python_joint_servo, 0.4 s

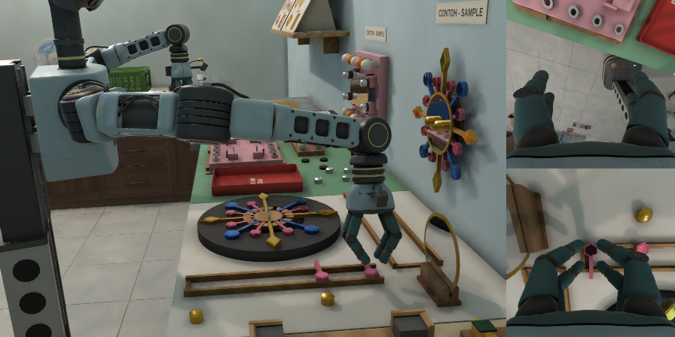R joints 99 56 -116 61 -90 81 21, 527 -518 57, -7 -23 -97, -96 29 0, 16, tips 18 -16 131, 19 16 131, -19 16 131, -19 -17 131. L joints 156 83 -137 112 104 -105 118, 382 394 227, 0 0 -100, 0 -100 0, 112, tips 19 66 131, 19 -66 131, -19 -66 131, -19 66 131. Torso joints 710. Base. Camera 53 -1240 488, 31 90 -29, 94 -34 -4
right.servo_j([1.732, 0.982, -2.030, 1.067, -1.567, 1.417, 0.375])
right.gripper.move(0.016)
right.move_thumb(0.018, -0.016, 0.131)
right.move_index(0.019, 0.016, 0.131)
right.move_middle(-0.019, 0.016, 0.131)
right.move_ring(-0.019, -0.017, 0.131)
left.servo_j([2.729, 1.454, -2.385, 1.959, 1.807, -1.841, 2.056])
left.gripper.move(0.112)
left.move_thumb(0.019, 0.066, 0.131)
left.move_index(0.019, -0.066, 0.131)
left.move_middle(-0.019, -0.066, 0.131)
left.move_ring(-0.019, 0.066, 0.131)
torso.move(0.710)
base.move(0.000, 0.000, 0.000)

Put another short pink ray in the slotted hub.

right.servo_j([1.694, 0.976, -2.032, 1.060, -1.567, 1.378, 0.374])
right.gripper.move(0.017)
right.move_index(0.019, 0.017, 0.131)
